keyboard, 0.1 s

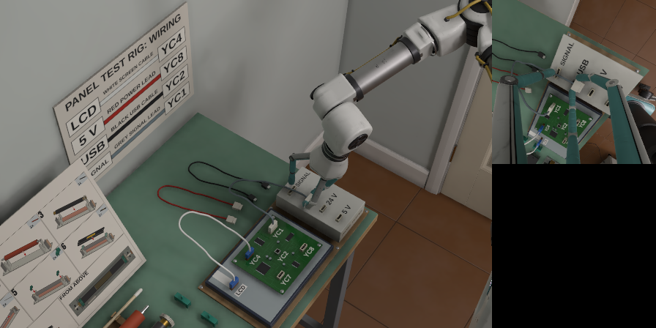R 152 1367 1016, -19 97 14, 74 24 -63, 44, tips 0 -51 199, 16 2 201, -18 5 202. Base. Camera 1437, 0 78 63, 100 0 0

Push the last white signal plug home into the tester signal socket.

> x15
